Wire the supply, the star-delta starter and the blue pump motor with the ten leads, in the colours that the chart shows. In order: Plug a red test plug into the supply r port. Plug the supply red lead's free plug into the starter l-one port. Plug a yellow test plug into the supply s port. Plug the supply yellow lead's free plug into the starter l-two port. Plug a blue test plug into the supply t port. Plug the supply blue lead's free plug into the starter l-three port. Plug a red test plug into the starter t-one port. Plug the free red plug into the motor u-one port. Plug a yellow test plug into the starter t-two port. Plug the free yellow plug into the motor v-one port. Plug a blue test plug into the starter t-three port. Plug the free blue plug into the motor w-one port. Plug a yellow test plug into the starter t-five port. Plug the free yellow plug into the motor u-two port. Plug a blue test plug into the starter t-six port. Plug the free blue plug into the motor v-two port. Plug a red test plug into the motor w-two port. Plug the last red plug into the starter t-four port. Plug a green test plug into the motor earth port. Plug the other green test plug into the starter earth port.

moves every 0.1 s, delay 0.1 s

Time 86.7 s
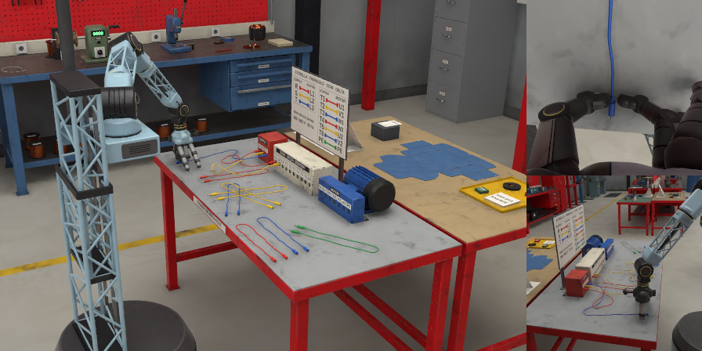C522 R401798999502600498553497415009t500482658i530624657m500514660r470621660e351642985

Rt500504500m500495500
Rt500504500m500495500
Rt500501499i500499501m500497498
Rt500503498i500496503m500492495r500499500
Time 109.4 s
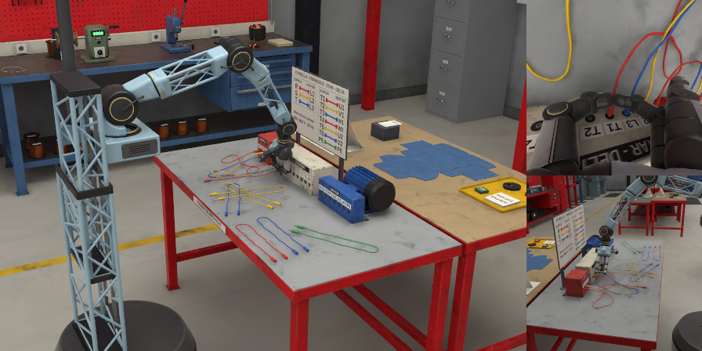C522 R521787987489594533447466578000t500486659i530601674m500508660r470595676e474634912

hold
hold
R504498501
R505498502
R507497503
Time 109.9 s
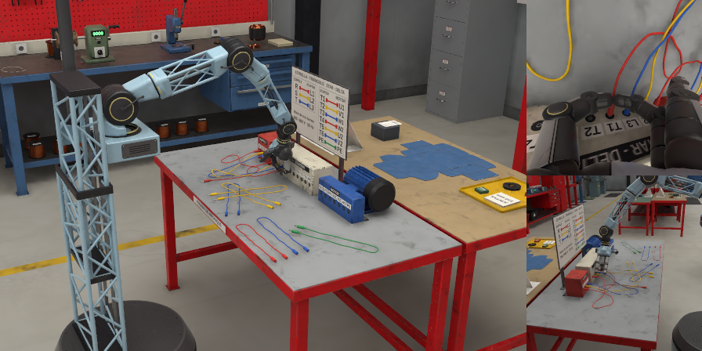C522 R521787987489594533447466578000t500486659i530601674m500508660r470595676e474634912

R508497504
R509497504
R509497504
R505497502
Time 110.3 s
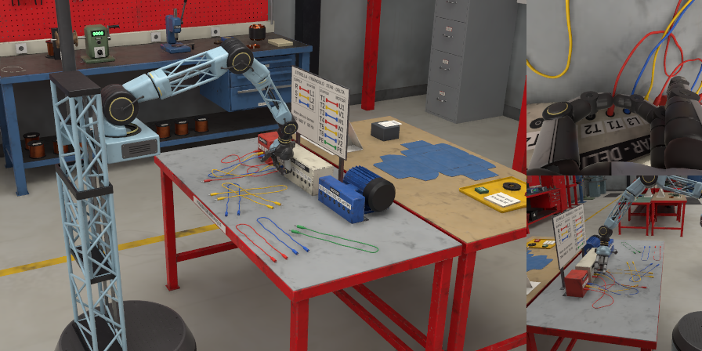C522 R522787988489594533447466578000t500487658i530601674m500508660r470595676e474635913

R503497501
R502497500
hold
R502498500
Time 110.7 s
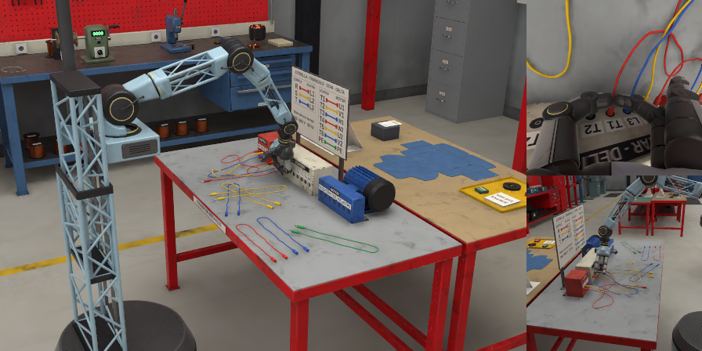C522 R522787988489594533447466578000t500486659i530601674m500508660r470595676e474635913

hold
hold
R500500500500500500500
hold
hold
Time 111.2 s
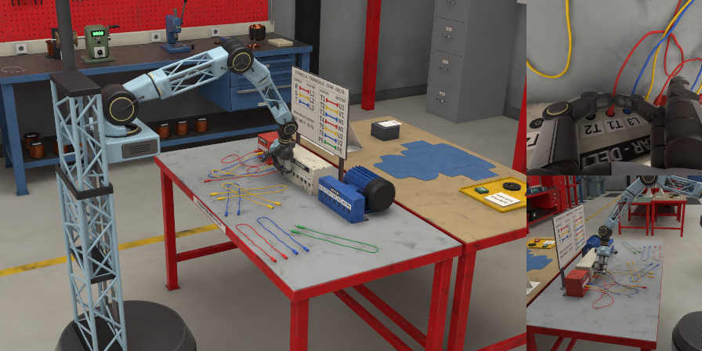C522 R522787988489594533447466578000t500487658i530601674m500508660r470595676e474635913

hold
Ri500509494
Rt500503496i500508495m500494495r500509495
Rt500495499i500515490m500506499r500517491
Rt500491500i500521484m500512500r500525484
Rt500491500i500517487m500514501
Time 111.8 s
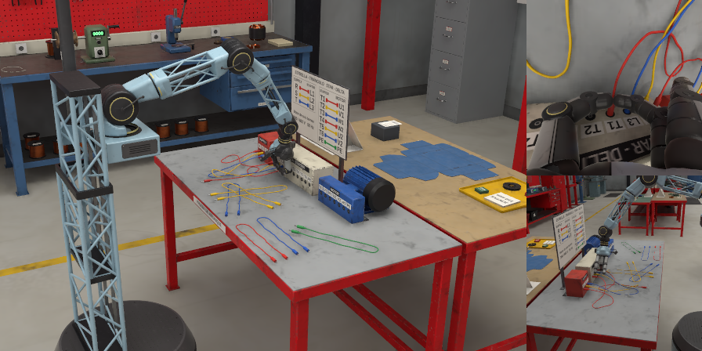C522 R522787988489594533447466578000t500485658i530607671m500508659r470603672e474635913

Rt500492500i500509492m500509501r500513490
Rt500497500i500504496
Ri500504497r500503497
R500497499
